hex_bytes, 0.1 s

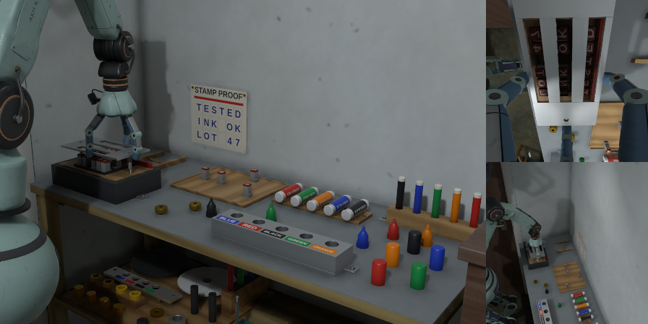R -301 412 1431, 0 100 0, 93 0 38, 115, tips 0 -70 147, 58 32 147, -53 30 147. Base. Camera 517, 0 29 96, 100 -1 0

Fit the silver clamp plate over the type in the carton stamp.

7FD7F78128008008004B8800800800800800800800800800800800800
